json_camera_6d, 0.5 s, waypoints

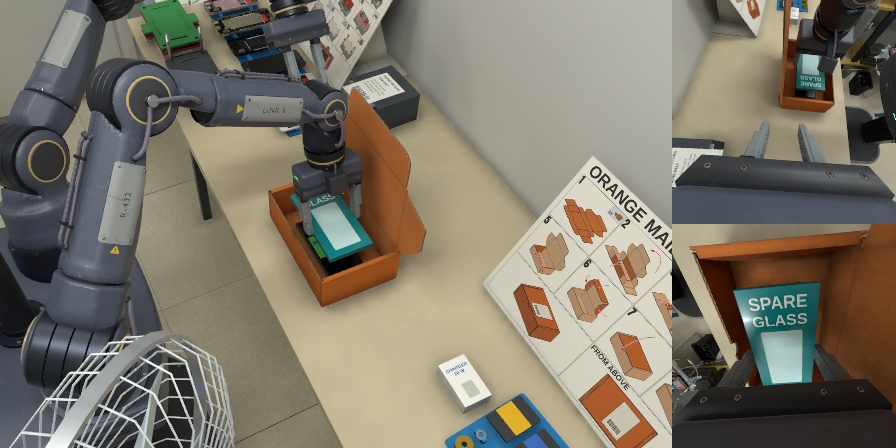R -7 -10 1178, 8 80 60, 89 -33 32, 83. L -48 -270 1249, 27 94 23, -89 33 -32, 40. Base. Camera 977, 3 -65 -76
{"right": {"position": [-0.007, -0.010, 1.178], "rotation": [-0.449, -0.508, 0.735, 0.890, -0.326, 0.318], "gripper": 0.083}, "left": {"position": [-0.048, -0.270, 1.249], "rotation": [0.379, 0.115, -0.918, -0.886, 0.333, -0.323], "gripper": 0.040}, "base": [0.000, 0.000, 0.000]}

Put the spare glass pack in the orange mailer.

{"right": {"position": [-0.009, 0.028, 1.222], "rotation": [-0.441, -0.509, 0.740, 0.894, -0.320, 0.313], "gripper": 0.098}, "left": {"position": [-0.047, -0.270, 1.249], "rotation": [0.379, 0.115, -0.918, -0.886, 0.333, -0.324], "gripper": 0.040}, "base": [0.000, 0.000, 0.000]}
